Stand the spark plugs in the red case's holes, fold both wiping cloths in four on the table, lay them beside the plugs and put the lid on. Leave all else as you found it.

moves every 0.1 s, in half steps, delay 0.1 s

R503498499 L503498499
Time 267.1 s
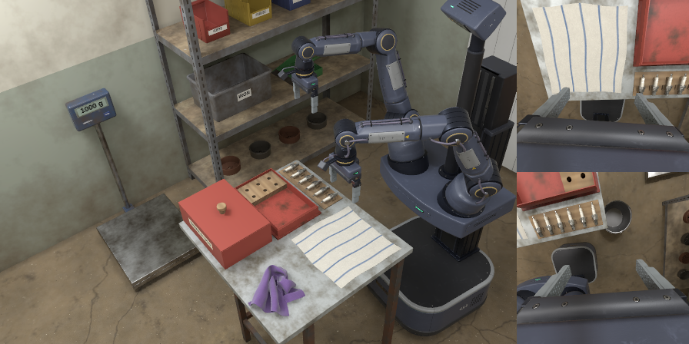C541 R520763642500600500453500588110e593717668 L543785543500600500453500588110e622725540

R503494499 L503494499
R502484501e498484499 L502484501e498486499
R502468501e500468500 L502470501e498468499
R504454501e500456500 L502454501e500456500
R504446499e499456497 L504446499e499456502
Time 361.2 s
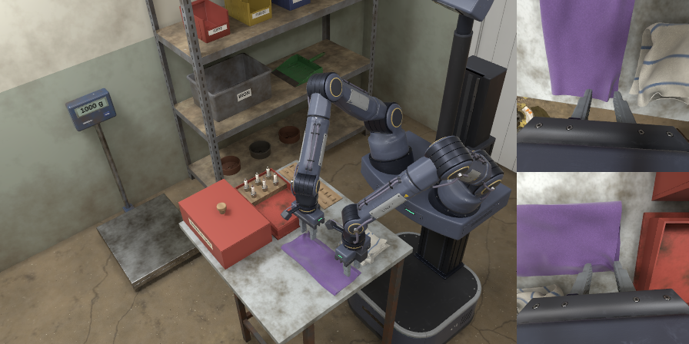C541 R511821532500600500436500577036e533711587 L543820491500600500577500564035e602710490

R455470487494500494500 L508416468500506500500
R448504483494500494500 L517436439500512500500
R464516487496500495500 L523462415500516500500
R485506494 L527474403500518500500
L529482404500518500500
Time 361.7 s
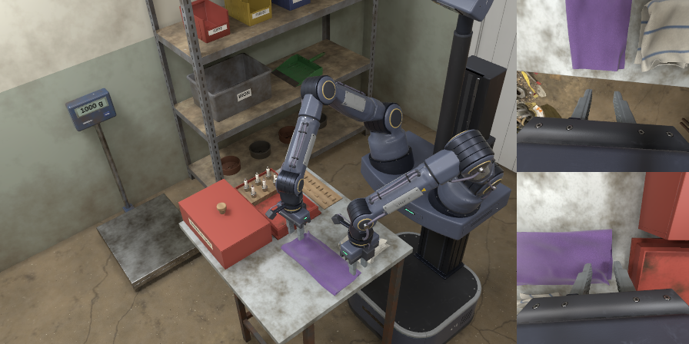C541 R501819529504600496436506577036e529715589 L546806477500600500582500557035e612705487

L527482403500518500500
L527482403500518500500
L524484409500516500500
L516490445498510499500
L506496480
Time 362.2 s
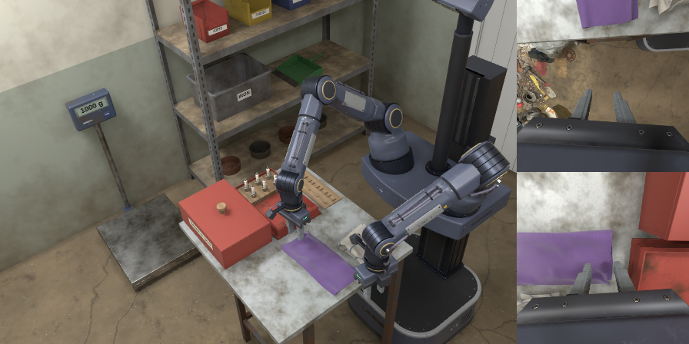C541 R502819529504600495436506577036e529715589 L552802452500600500590500543035e619709479

L502498501
hold
hold
hold
R498526504500502500500
R496550507499506502500
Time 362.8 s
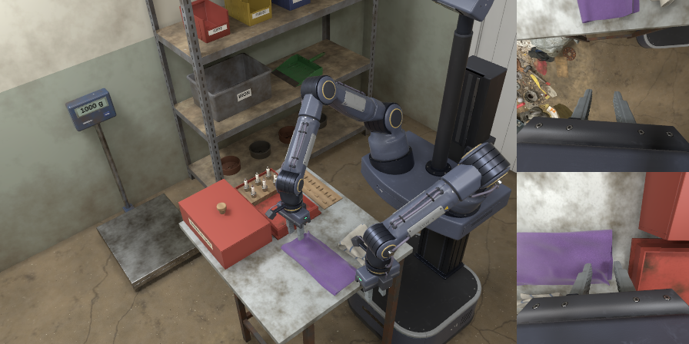C541 R502819529504600495436506577036e528716588 L553802452500600500590500543035e619710479

R496552507
R501534503
R501518503500500500500
hold
R501504503
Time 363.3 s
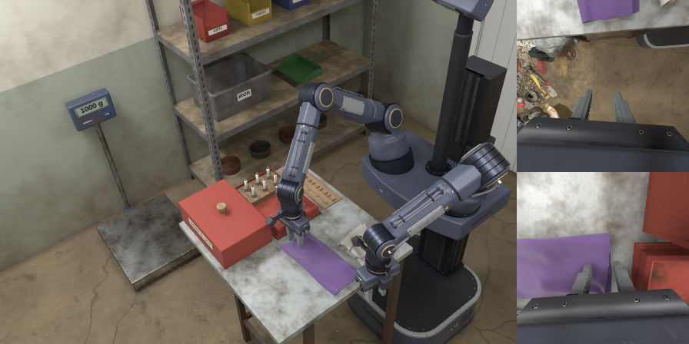C541 R501829530503600495438506578036e526719586 L553802452500600500590500543035e619710479

hold
R501504503500500500464
hold
hold
hold
hold
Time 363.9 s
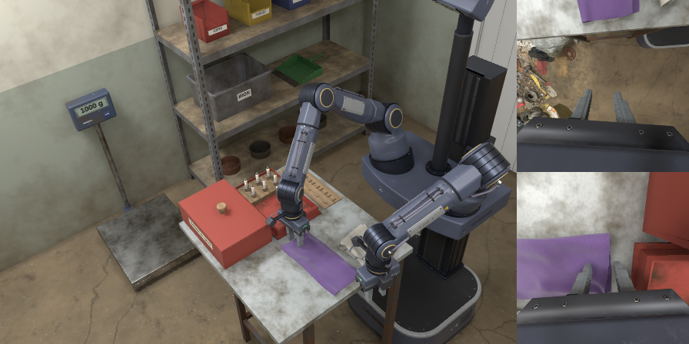C541 R500829530503600496438505578027e526719586 L553802452500600500590500543035e619710478

hold
hold
hold
hold
hold
R512470491
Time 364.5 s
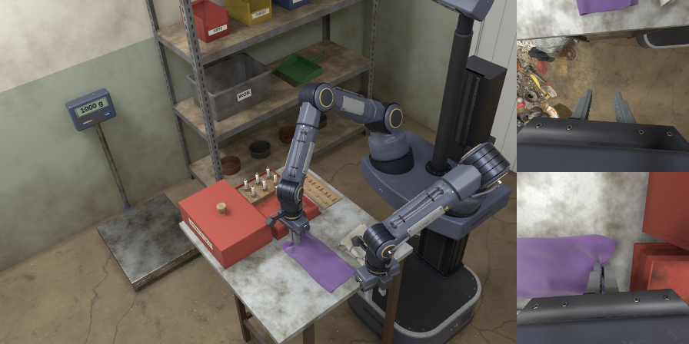C541 R501829529503600495438506578004e526720586 L553802452500600500590500543035e619710478

R523438478
R533418463
R540422456502500501500
R548436444504500502500
R556450435
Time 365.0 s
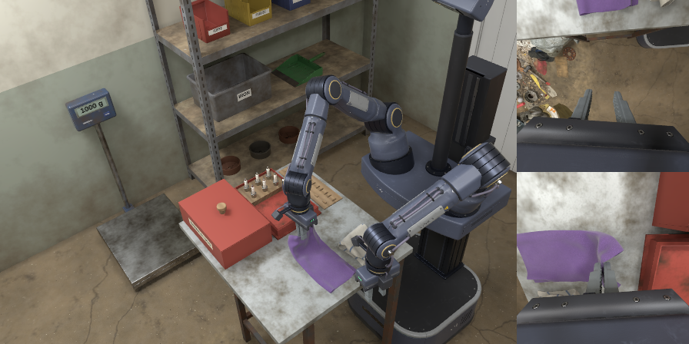C541 R508813521503600496438505578004e532713585 L553802452500600500590500543035e619710479

R560474430504500502500
R561494428
R559514432502500501500
R550530441501500503500
R543544450501500503500
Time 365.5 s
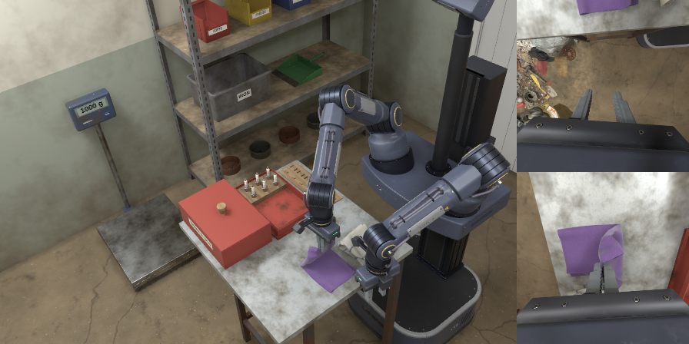C541 R523811503501600499438502579004e541715572 L553802451500600500590500543035e619710479

R538552455
R535554460
R533552463502500501500e509548457
R521532477
hold
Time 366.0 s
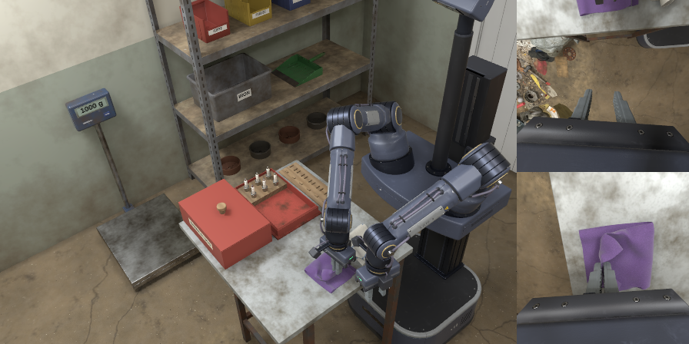C541 R532824491500600501438500579004e545725559 L553802451500600500590500543035e619710479

R501498503
hold
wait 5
R500498504500500500540
R500498504500500500540
R499498502499500502540
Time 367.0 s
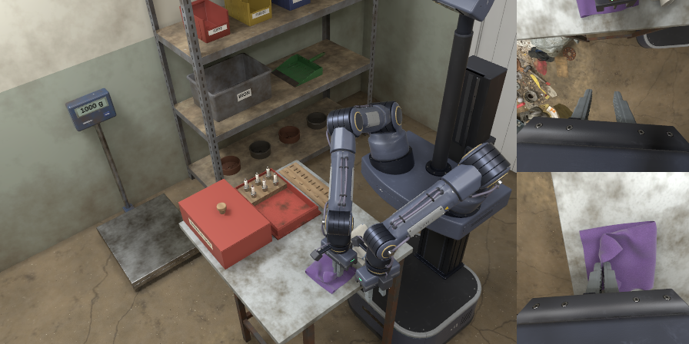C541 R532824491500600500438500579004e545727558 L553802451500600500590500543035e619710478

R499498502499500502540
R501498503500500500540
R501498503500500500530
hold
hold
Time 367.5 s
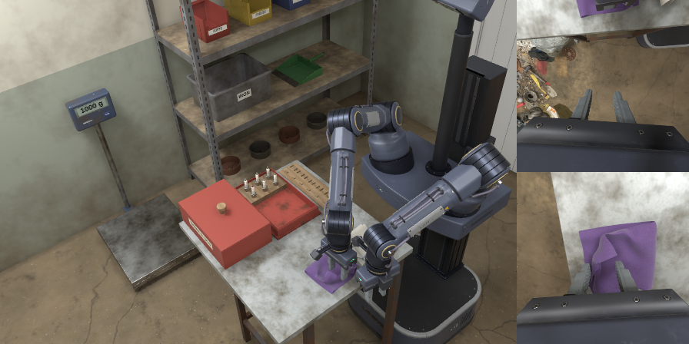C541 R532824491500600500438499579044e545726558 L553802451500600500590500543035e619710478

hold
hold
R499482506
R493452512498500499500
R481444526496498498500
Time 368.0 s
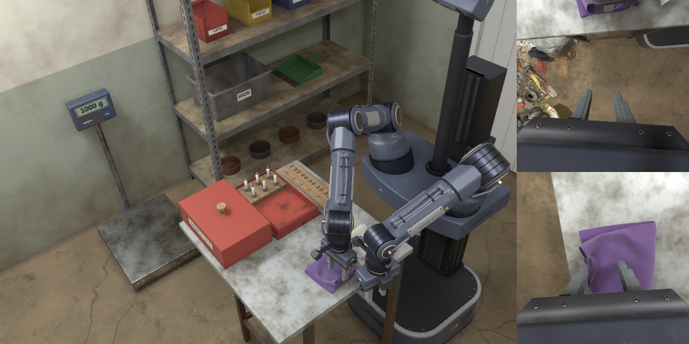C541 R532823491499600500438499579050e545726558 L553802451500600500590500543035e619710478

R463464548497500496500
R453490561497500496500
R455504558497500496500
R468506542496500498500
hold
